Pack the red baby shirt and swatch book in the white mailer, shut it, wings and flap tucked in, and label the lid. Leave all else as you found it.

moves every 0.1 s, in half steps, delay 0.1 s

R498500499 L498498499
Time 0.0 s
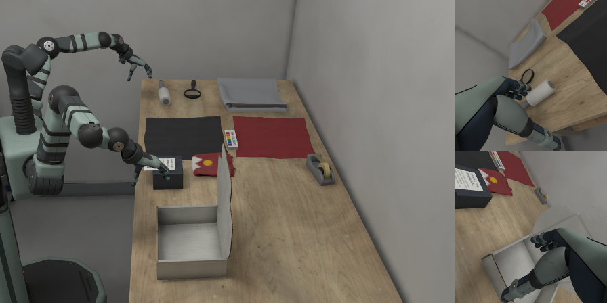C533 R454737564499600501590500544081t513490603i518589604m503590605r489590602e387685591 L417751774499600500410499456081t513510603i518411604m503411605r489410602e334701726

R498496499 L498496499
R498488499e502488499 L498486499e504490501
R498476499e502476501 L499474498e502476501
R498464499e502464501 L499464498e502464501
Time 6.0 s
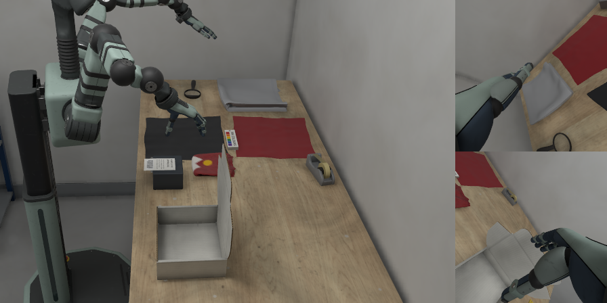C533 R481690561499600501596500528081t513490603i518589604m503590605r489590602e420638599 L480704775499600500404499472027t553417564i522382584m503373587r486381585e390654742

Lt495498499
Re490496495 Lt498499500
Re479494492
R499500502e477494492 L496500495500502500500
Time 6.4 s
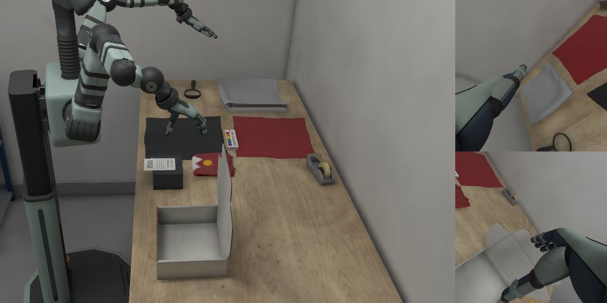C533 R481690561499600501596501528081t513490603i518589604m503590605r489590602e419638599 L481704775499600500404499472025t547413563i523379581m503372586r486379582e390654742

R504508520500494500500 L493510477498506501500t500499499
R512518542499486502500 L490524457497512503500
R522530569499480502500 L485540434493518504500t501500499
R530540589499478502500 L482552416491524505500t498499500
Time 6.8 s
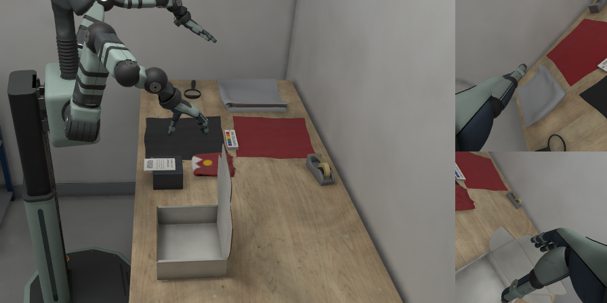C533 R484694569498600500593502536081t513490603i518589604m503590605r489590602e418638602 L479709767497600497402497480025t547413562i523379581m503372586r486379582e387654743

R532548595497478505500 L478554409491526505500
R531552591497480505500 L478554409491528505500t500500501
R530556589499484502500 L477554407490528507500
R529560585501488502500 L478556404490526507500t499500500
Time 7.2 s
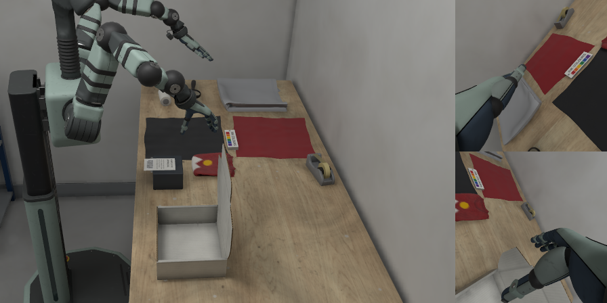C533 R490704587495600498588505548081t513490603i518589604m503590605r489590602e422640610 L475720750493599492400493498025t547413563i523379581m503372586r486379582e384654745

R528562583501492502500 L479554406492526507500
R528564581499496502500e519524544 L479554406491528505500t500500499
R528566581e510518535 L479554406489528505500t501500500
R525566580e508512521 L477556407489526505500
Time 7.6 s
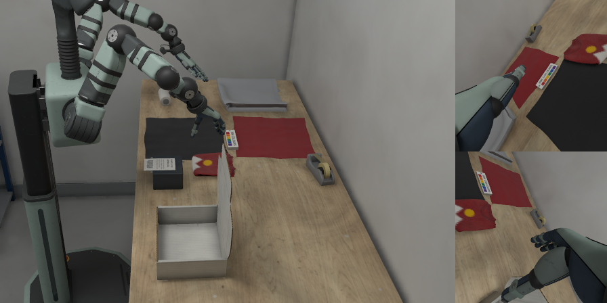C533 R497717605493600497585508552081t513490603i518589604m503590605r489590602e427646620 L470732730486598488402489518025t546412562i523379581m503372586r486379582e385656747

R523568581498502501500e508510512 L479554406491526505500
R523570579499504502500e512510507 L478554404492526507500
R523568579499506502500e519512507 L479554406492526507500
R521570579501510502500e523516508 L479556406491526505500t501500500
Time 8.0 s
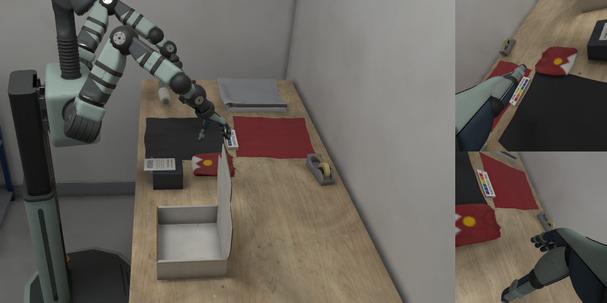C533 R503734624491599495586511550081t513490603i518589604m503590605r489590602e430648624 L465745708478596485409486540025t547413562i523379581m503372586r486379582e395660746

R518568582500514500500e526518509 L479556406489528505500
R514568583498518501500e530522510 L479554406490528507500
R510566585499522502500e531528514 L479554406491526505500
R506566586499526502500e534536517 L480552410491524505500t499500500
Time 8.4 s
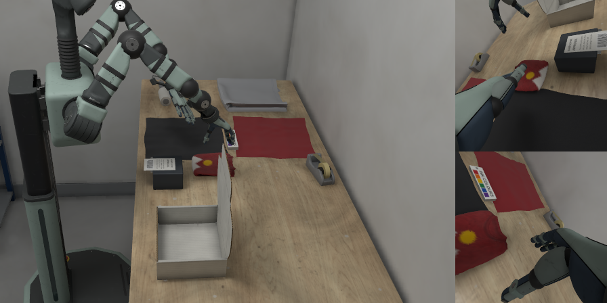C533 R506749642488599496591513538081t513490603i518589604m503590605r489590602e436653626 L461757688471594483420485558025t548413562i523379581m503372586r486379582e408665742

R500562587499530502500e535540521 L482542424493520504500
R495554583499532502500e534542523 L488530445495514504500t499500500
R492542567501528502500e529538523 L492516473496508501500
R492528546500520500500e521532517 L495504491t498499500
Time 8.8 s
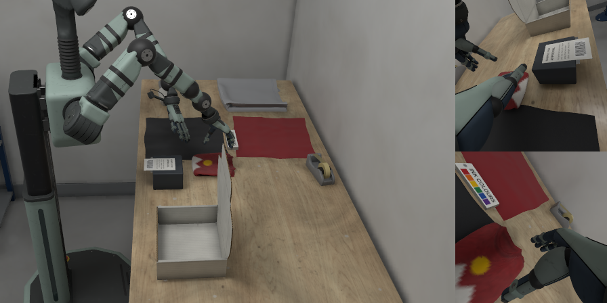C533 R506760658485599497597515520081t513490603i518589604m503590605r489590602e441659629 L458764676466593483427485567025t548413562i523379581m503372586r486379582e416669738

R494512523500510500500
R497502503500504500500 Lt500499500
R499498496
hold
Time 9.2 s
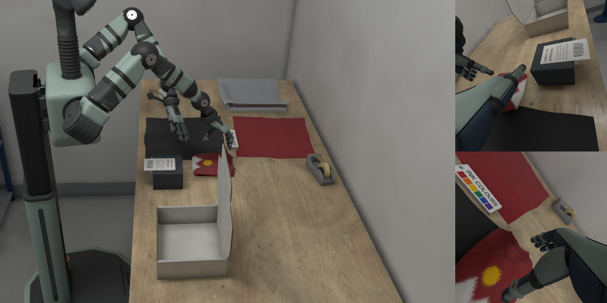C533 R506763663484599498598516513081t513490603i518589604m503590605r489590602e443662631 L458764676466593483427486567024t547412562i523379581m503372586r486379582e416670738

Lt501500500
Lt500500501
R499498496
hold
hold
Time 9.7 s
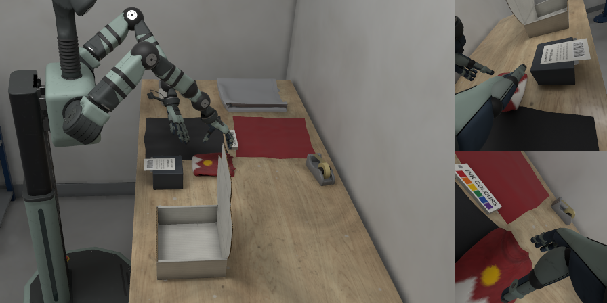C533 R506763662484599498598516513081t513490603i518589604m503590605r489590602e443663632 L458764676466593483427486567025t547413563i523379581m503372586r486379582e416670738

R497498497
R495506491 L496506493
R494518485e518508489 L494516487
R494540485e535522484 L494540487
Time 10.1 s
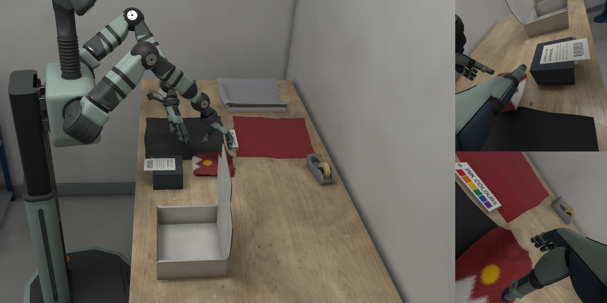C533 R505764661484599498598516513081t513490603i518589604m503590605r489590602e444663630 L457766675467593483427486567025t546413563i523379581m503372586r486379582e418671737

R497556488e545536483 L495562491
R499566496e541546497 L499576496
R499564498e531548508 L499576498
R498550499e522540510 L498564501
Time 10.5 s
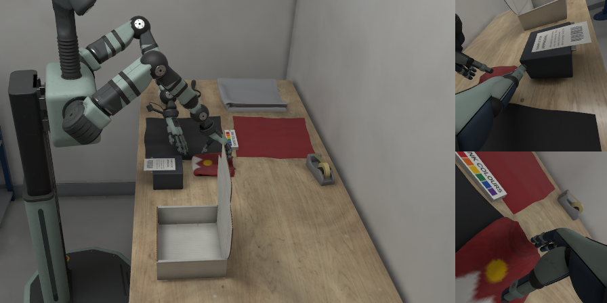C533 R505776660484599498598516513081t513490603i518589604m503590605r489590602e450668628 L457778674466593483427486567025t546413563i523379581m503372586r486379582e423677736

R496534499 L498548499
R496522499 L498534499
R495520497 L502524499
R495520497 L510516499
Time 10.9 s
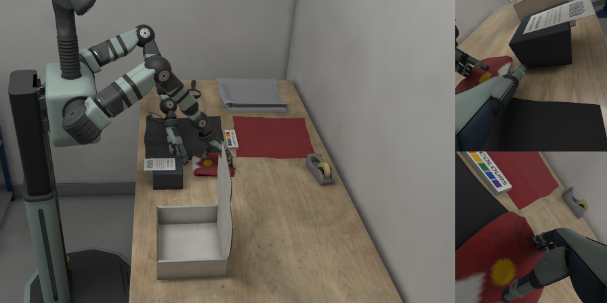C533 R505782660486599498598514513081t513490603i518589604m503589605r489590602e453674630 L457788674467593483427486567025t546413563i523379581m503372586r486378582e428686736

R496520499m500501501 L521510500502498499500
L527506500502496501500r498501501
L529504500501494504500r497501501
R495518497m501502502 L529504500501494504500r496502502
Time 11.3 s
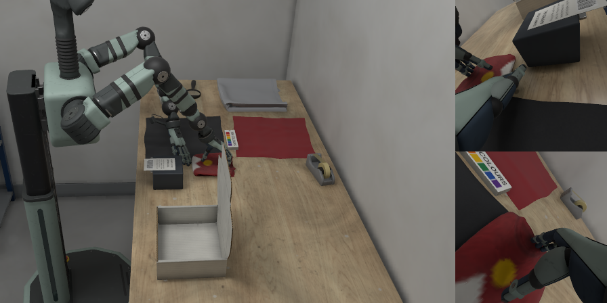C533 R506782660488599498598512513081t513490603i518589604m503588604r489590602e454675631 L462789674468593482426488566025t546413563i523379581m505371585r489378581e429688734

L532504501501494504500r496501501
Rm501503502 L532504501503494503500
Rt500502500i500498500m501497501r500498500 L536504502503494503500r491499499
Rt500501500i500495501m501495500r500495500 L535504500503492503500m498501501r488498498
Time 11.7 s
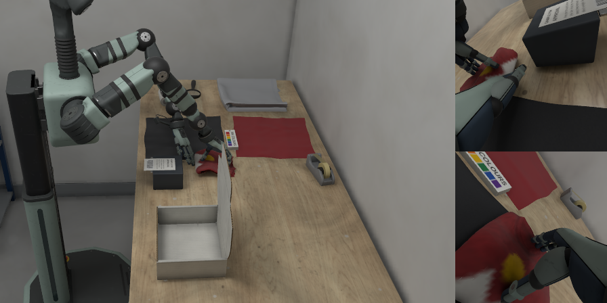C533 R506782660488599498598512513081t512488603i518588605m503589605r489589602e454675631 L467789674469593480424488564025t546413563i523379581m504371585r492379583e430690733

R497520497i500495501 L529504500r489499498
R495518497i500493500m500493501r500495500 L517504501r492501501
R493516498i500494500m500492501r500495500
R495514497i500494500r500495500 Lr495503503
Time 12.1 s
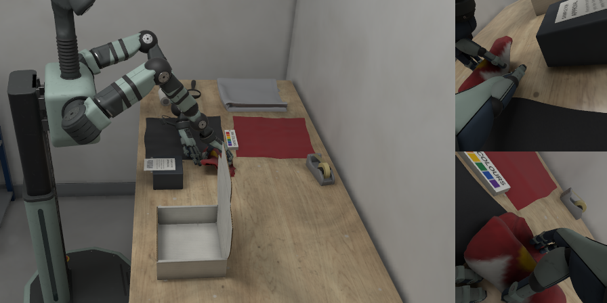C533 R507782660488599498598512513081t512489603i518583605m503584604r490584602e454675631 L471789674470593480423488562025t546413563i523379581m504371585r484376579e431690732

R495514497i500492501m500492502r500495500 Lr496502502
R496514499i500492501r500495500 L500504500m498501502r496502502
R496512499i500492501m500493502r500495500 Lr497503503
R495512497m500494501r500495500
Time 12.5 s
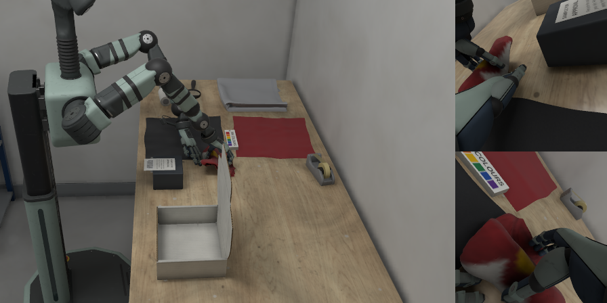C533 R508782660488599499598512513077t512489603i518578605m503580604r490577602e454676630 L471789674470593480423488562025t546413563i523379581m504370585r483376579e431690732

R493510498i500494500m500494501r500495500 L499504502502498506500m498503503r498504504
R491506496r500495500 Lm498504504r499505506
R487502498i500495500m500495501r500495500 Lm497503503
R486496496i500495500r500495500 L496504501m497501500r499505506
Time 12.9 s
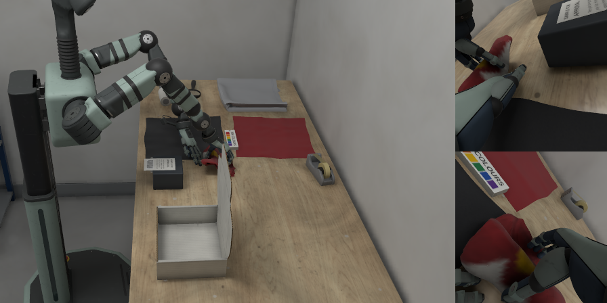C533 R508782660487599498598514513073t512489603i518572605m503577605r490571602e454676630 L472789674470593479422488562025t546413563i523379581m504371586r484377580e431690732

R487492498i500495500m500495500r500495500 Lm497501500r499506506
Ri500495500m500495500r500495500
R496496499i501500500m500495500r500495500
Ri500501500m500495500r500495500 Lm499500500
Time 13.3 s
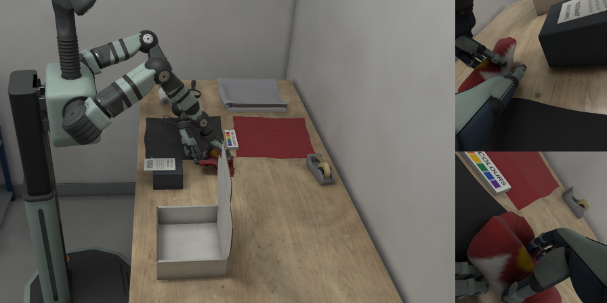C533 R506781660485599498598515513067t512489603i518567605m503571605r490565602e453674630 L472789674470593479422488562025t546413563i523379581m503372585r484378581e431690732

Rm500495500r500495500 Lr499506506
Rm500495500r500495500
Rm500495500r500495500 Lm499500501
Rm500495500r500495500 Lr499506507
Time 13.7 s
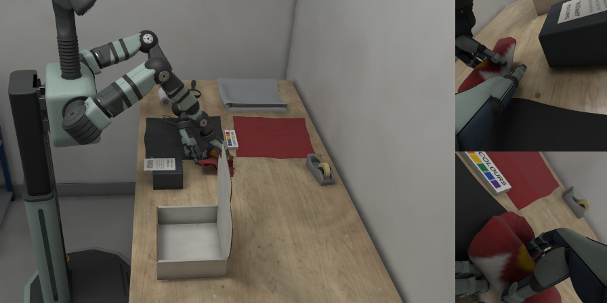C533 R506781660484599498598516513065t512489603i518568605m503565605r490559602e453674630 L472789674470593479422488562025t546413563i523379581m503371585r485378581e431690732

R498498499m500495500r500495500 Lm500502503
Rm500495500r500495500 Lm500502502
Rm500495500r500495500 Lm500501501r499507507
Rm500495500r500495500 Lm500501501
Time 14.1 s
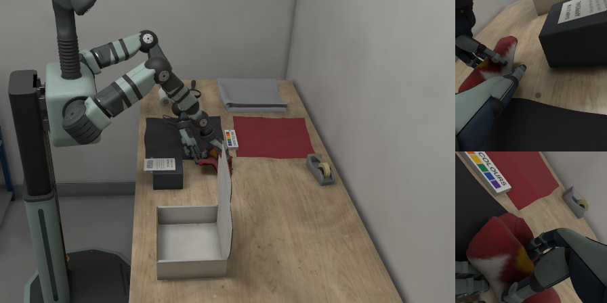C533 R506781660485599498598516513062t513489603i518568605m503559605r490553602e453674630 L472789674470593479422488562025t546413563i523379581m503371586r485378581e431690732

Rt500512503i500497500m500498499r500506500
Rt500514503i500496500
Rt500513502i500495499m500499499r500506500
Rt500508501r500501500
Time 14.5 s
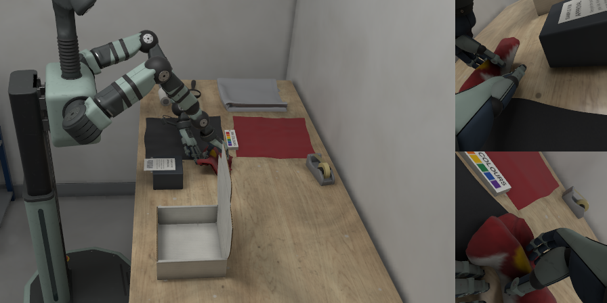C533 R506781660484599498598516513047t513501605i518564605m503556605r490557602e453674630 L472789674470593479422488562025t546413563i523379581m503371586r485378581e431690732

Rt500506500i500497500m500498500 Lm500501501r499507507
Rt500502500i500499500r500499500
Rt500501500r500499500 Lm501501501
hold
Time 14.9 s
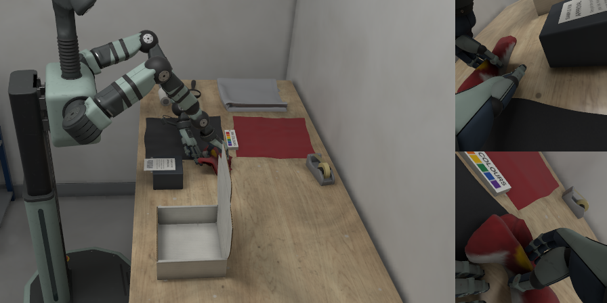C533 R506781660485599498598516513041t513505606i518562605m503556605r490556602e453674630 L472789674470593479422488562025t546413563i523379581m503371586r485378582e431690732

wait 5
Lr498507507
hold
Lm499500501
hold
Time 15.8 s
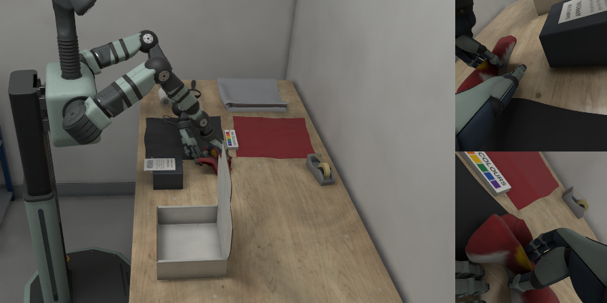C533 R506781660485599498598516513042t512505606i518562605m503556605r490556602e453674630 L472789674470593479422488562025t546413563i523379581m504371586r485378582e431690732

hold
Lm500503503
Lm500503504
Lm500502502
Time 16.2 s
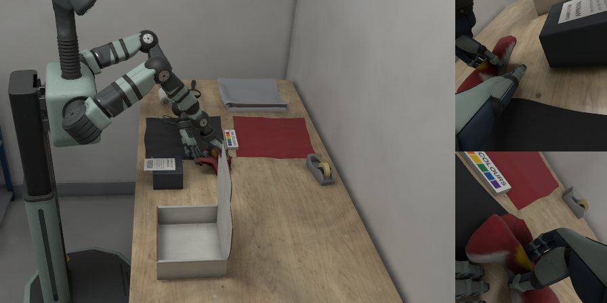C533 R506781660485599498598516513042t512505606i518562605m503556605r490556602e453674630 L472789674470593479422488562025t546413563i523379581m504372586r485378582e431690732

Lm499501501
hold
Lm499500500
Lm499499499r498507508
Lm500500499
Rt500502500i500499501m500497500r500499500 Lm500501500
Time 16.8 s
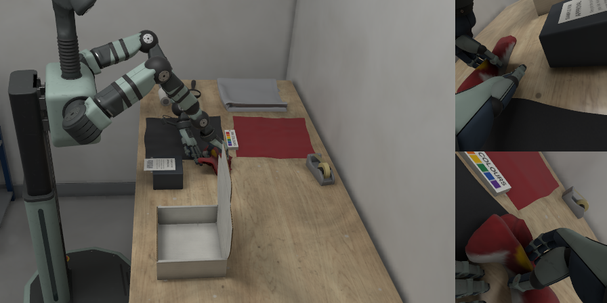C533 R506781660485599498598516513042t512505606i518562605m503555605r490556602e453674630 L472789674470593479422488562025t546413563i523379581m504371586r485378582e431690732

R498500501t500503500i500498500 Lm500501500r499509509
Rt500502500r500499500 Lr499510510
Rr500499500
Rt500502499i500499500m500497499r500498500 Lr498509508
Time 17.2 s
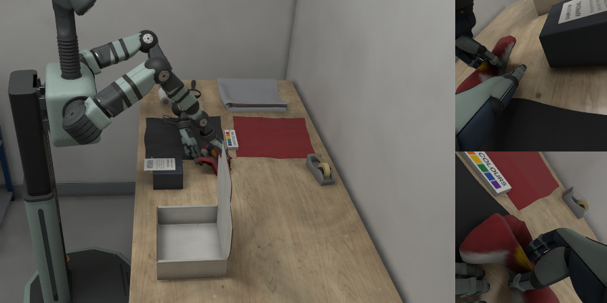C533 R506781660485599498598515513039t513506606i517560605m503554605r490555602e453674630 L472789674470593479422489562025t546413563i523379581m504372585r485379583e431690732

hold
R498498499t500503499i500498500m500496499r500497500 L488504503r498508507
R498494499t500506500i500494500m501493500r500495500 L481498506502502506500r498506505
R498488499t500506500i500494500m501493500r500494500 L474488510502504506500
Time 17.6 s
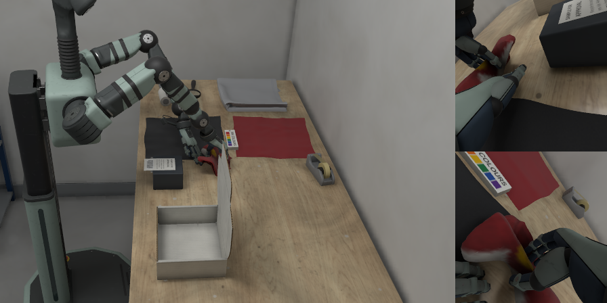C533 R506781660484599498598516513034t513509605i517558605m503552605r490552602e453673630 L472788674470593479422488562025t546413563i523379581m504372585r485380583e430689733

R498482499t500508499i500493499m500492499r500494500 L467476514504506505500
R499478496t500510499i500493499m500491498r500494500 L464466521503506503500r499504504e477472521
R496474495499502498500t500512498i500493499m500490497r500495500 L466460527501504502500r501498499
R495468491501502496500t500513498i500493499m501489496r500496500 L469454536r502495496
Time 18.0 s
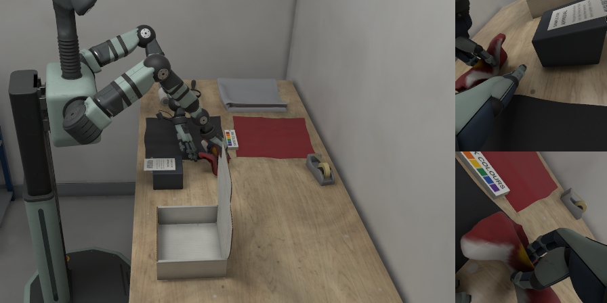C533 R506778660485599498598516513026t513512604i517552604m503549607r490546603e452671629 L466784677468593482424486564025t546413563i523379581m503372585r484385588e427685735

R494460487500500494500t500515498i500493499m501489496r500496499 L470446548500502500500r501494494
R493456481502500491500t500517497i500493498 L478444554
R489452478501500489500t500518497m501489495 L489446555502498499500r500498498
R491450478501500489500t500520496i499493497 L514456554505488496500
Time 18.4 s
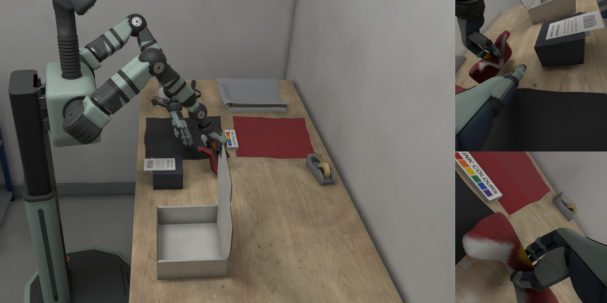C533 R505770658489599499599511513024t514512604i518549605m503547607r489542603e449665627 L461774687468593482425487565025t546413563i523379581m503372585r485379583e417676743

R491450478501500489500 L547470549508478491500
R492456479501500489500t500522496i499492497m500488494r501497499 L573482543509472489500
R494462481502500491500 L584488538511470488500
R496474487502500493500t499523495i500491497m500487493 L587492533513470488500
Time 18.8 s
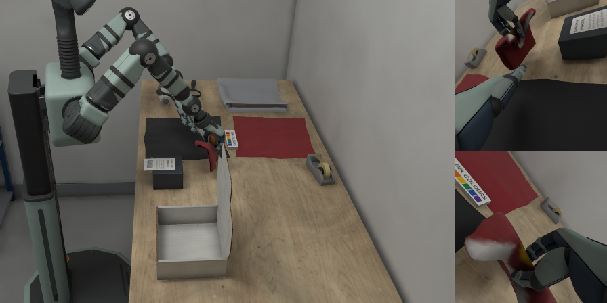C533 R504760654497600499599503513023t514512604i517549605m504547607r489542603e443657624 L470767698475595482416488553025t546413563i523379581m503372585r485378582e412672745

R496486493t499524494i500490496m501486492 L588492531513468486500
L589494526513468486500
L590496522513468486500
L590500516513468486500
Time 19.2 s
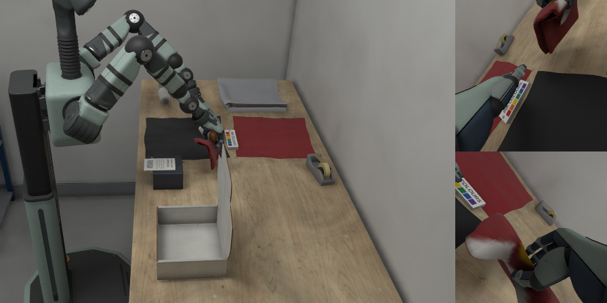C533 R503757652500600500599500513022t514513604i517549605m500545606r490541603e440654622 L491766706489599487405493529025t546413563i523379581m503372585r485378582e420674737

L591502511513468486500e548532457
L592504507513468486500
L590506503513468486500
L579506500511472486500
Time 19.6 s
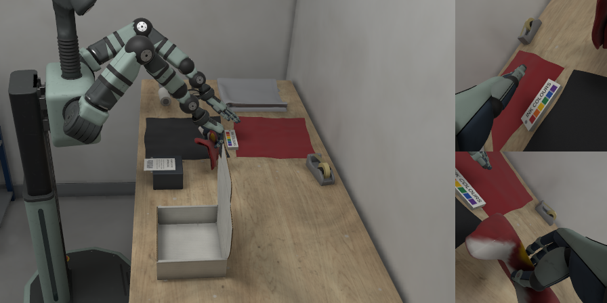C533 R503757652500600500599500513022t514513604i517549605m501545606r490541603e440654622 L509767709499600494400500508025t546413563i523379581m503372585r485378582e427679730

Rt498524495m504487493 L560504497509478489500
R498498499 L537502498507486494500
L514500498
hold
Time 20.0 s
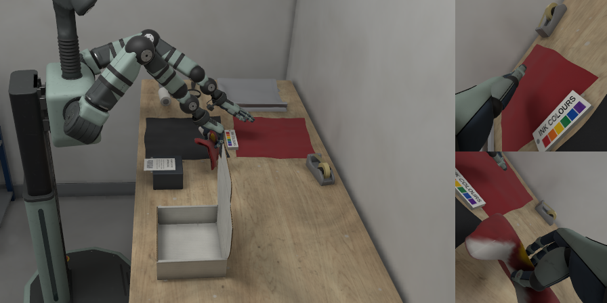C533 R504757652500600500599500513022t514513604i517549605m500545606r490541603e440654622 L523768709506600500401506492025t546413563i523379581m503372585r485378582e435685720

Rt497524494m504486492 L496498501499500498500
hold
hold
Lt503501501i499502502m500500501
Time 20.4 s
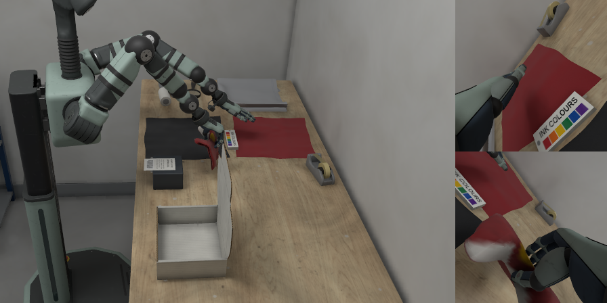C533 R503757652500600500599500513022t513512604i518548604m502545607r490542603e440654622 L524768709507600500401507491025t546413563i523379581m503372585r485378582e435686720

Lt516516509i498508508m500505505r501502502
Lt518540525i497517515m500515513r502509508
Lt500563536i496524517m500528516r503515513
Lt464576533i497523514m500527513r503521514
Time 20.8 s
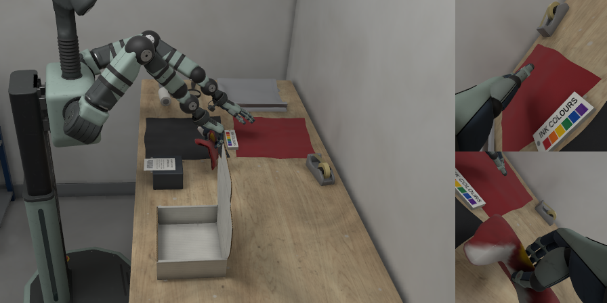C533 R503757652500600500599500513022t513512604i518548604m502545607r490542603e440654622 L524768709507600500401507492038t564437578i520391593m503382595r486384588e435686720

Lt454561518m500523507r503521511
Lt463533505r502515507
Lt483517497r501509503
Lt494508498
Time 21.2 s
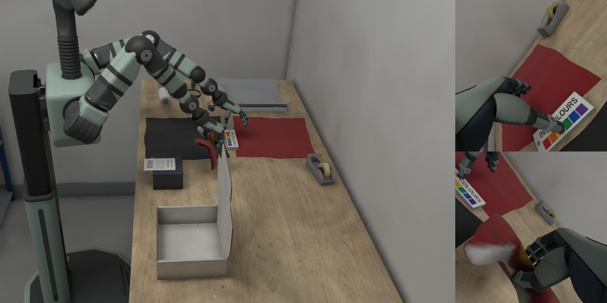C533 R503757652500600500599500513022t513512604i518548604m502545607r490542603e440654622 L524768709507600500401507492081t522503605i518410604m504408605r490406601e435686720

Rt498524495i499492497m502485491r500498499 Lt495505498
hold
hold
hold
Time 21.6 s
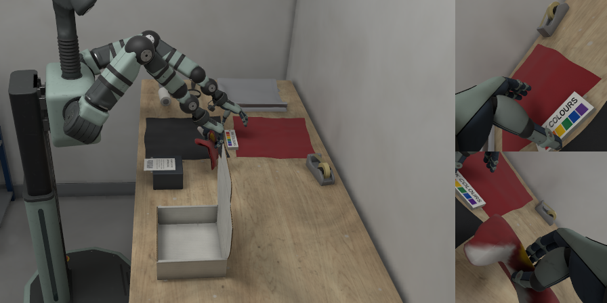C533 R503757652500600500599500513022t513512604i517548604m503545607r489542603e440654622 L524768709507600500401507492081t514510603i518410604m504410605r490410602e435686720

hold
hold
hold
hold
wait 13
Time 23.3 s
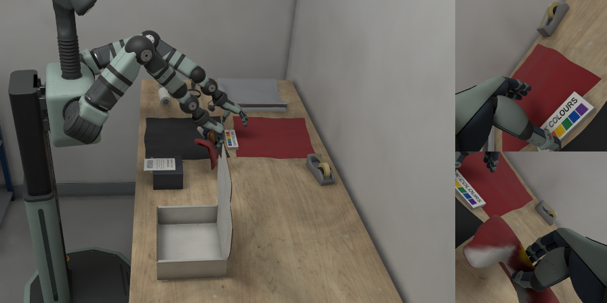C533 R503757652500600500599500513022t512512604i517548604m503545607r489542603e440654622 L524768709507600500401507492081t513511603i518410604m504410605r490410602e435686720

L496512501t500492501i500508501m500503500r500504500
L495526504501498502500t500489501i500510501m500507500r500506500
L493544506i500508501m500510500r500506500
L495554504501500502500i500504500m500505500r500506500
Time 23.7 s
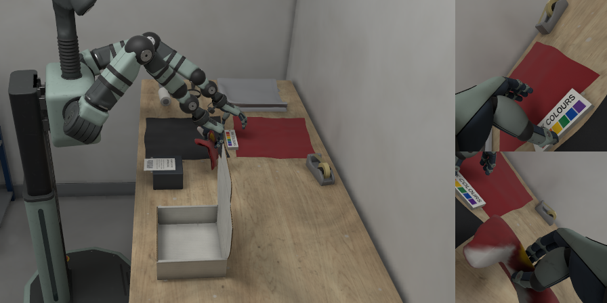C533 R503757652500600500599500513022t512512604i517548604m503545607r489542603e440654622 L523773709506600501401506491070t513501604i518420605m504417605r490416602e436689720

L494556502501500502500m500501500r500505500
L496550499t499496500i500502500m500502500r500502500
Ri500493498m501484490 L498538499t499493500i500505500m500505500r500504500
L498528499t500493500i500507500r500506500
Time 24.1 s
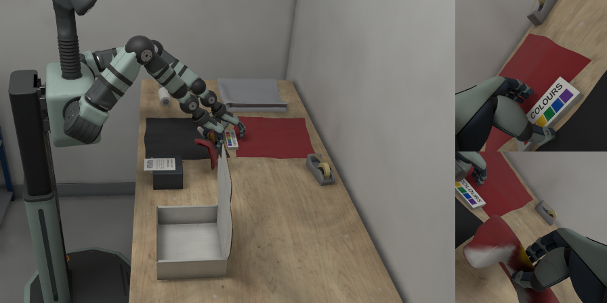C533 R504757652500600500599500513022t512512604i517548604m503545607r489542603e440654622 L523784710505600501401505491065t513498604i518422605m504419605r490420602e438695719

L498516499t500493500i500506500m500505500r500506500
Lt500494500i500506500m500505500r500506500
Lt500495500i500506500m500505500r500506500
Lt500495500i500506500m500505500r500505500
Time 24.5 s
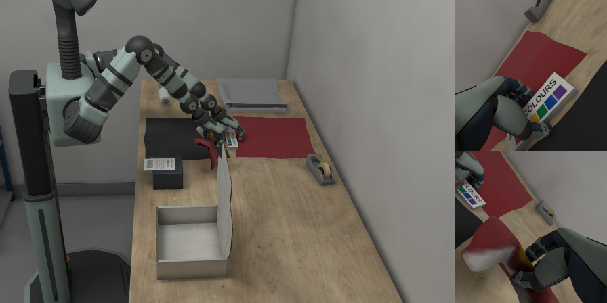C533 R503757652500600500599500513022t512512604i517547605m504545607r489542603e440654622 L523787710505600501401505491049t513490604i518430605m504426605r490427602e438698719

Li500505500m500505500r500505500
Lt500501500i500500501m500505500r499505500
Li500499500m500505500r499505500
Lm500505500r500505500
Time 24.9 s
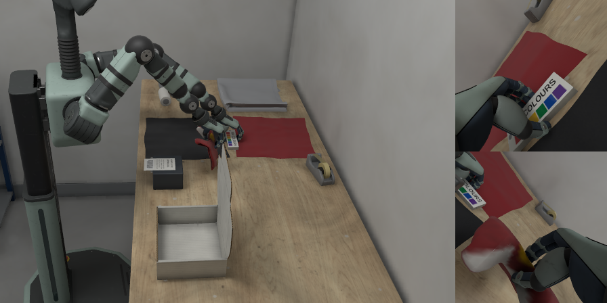C533 R503757652500600500599500513022t512512604i517547605m504545607r489542603e440654622 L523787710505600501401505491044t512489604i518433606m504432605r489433602e438698719

Lm500505500r500499500
Rt500525495i500494497m500484490 Lm500505500
Lt500495500i500502500m499500500r500500501
Lt501486499i500507499m500502499r500501500
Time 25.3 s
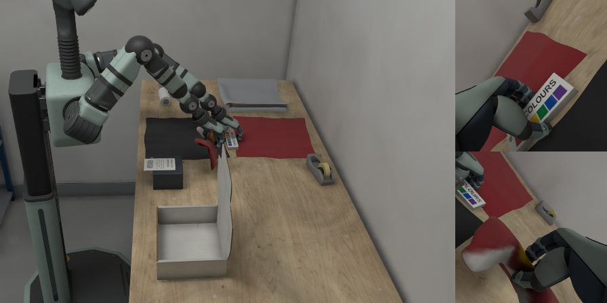C533 R503757652500600500599500513022t512512604i517547604m504545607r489542603e440654622 L523787710505600501401505491044t513491604i518432605m504436605r489434602e438698719

Lt501479497i499511499m500504499r500503500
Lt501480497i499510499m500507499r500503499
Lt501480496i499512498m500509498
Lt501480496i500512498
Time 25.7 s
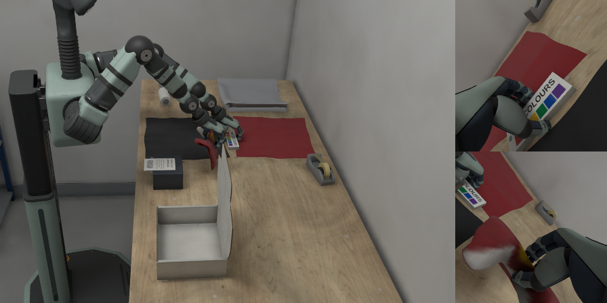C533 R503757652500600500599500513022t512512604i517547604m504545607r489542603e440654622 L523787710505600501401505491040t513487604i517434605m503435606r489435602e438698719

hold
L496498499
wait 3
R494494502499492504500 L496488499
R492490507496484509500 L496474499
